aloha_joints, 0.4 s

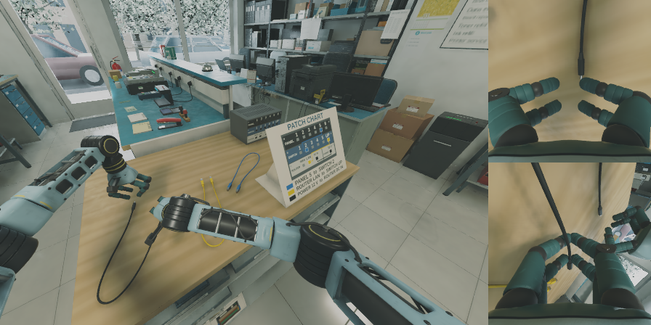R joints 62 -13 -79 74 28 -58 20, 483 274 891, 51 55 -66, 14 71 70, 0, tips 18 -3 132, 19 7 132, -19 9 131, -19 -9 131. L joints 67 51 -55 61 74 -95 -71, 564 419 876, 2 -9 -100, -25 96 -9, 23, tips 19 19 109, 19 -20 109, -19 -19 109, -19 20 109. Torso joints 642. Base. Camera 141 5 1357, 80 2 -60, 2 -100 0
[1.165, 0.886, -0.953, 1.062, 1.293, -1.666, -1.234, 0.21, 0.019, 0.019, 0.109, 0.019, -0.020, 0.109, -0.019, -0.019, 0.109, -0.019, 0.020, 0.109, 1.076, -0.229, -1.381, 1.290, 0.484, -1.019, 0.342, 0.00, 0.018, -0.003, 0.132, 0.019, 0.007, 0.132, -0.019, 0.009, 0.131, -0.019, -0.009, 0.131, 0.642, 0.000, 0.000, 0.000]

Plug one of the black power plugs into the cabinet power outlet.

[1.191, 0.872, -0.996, 1.028, 1.224, -1.669, -1.189, 0.20, 0.019, 0.019, 0.109, 0.019, -0.020, 0.109, -0.019, -0.019, 0.108, -0.019, 0.019, 0.109, 1.074, -0.229, -1.382, 1.289, 0.483, -1.017, 0.343, 0.00, 0.018, 0.015, 0.122, 0.019, -0.020, 0.116, -0.019, -0.014, 0.118, -0.019, 0.014, 0.118, 0.643, 0.000, 0.000, 0.000]
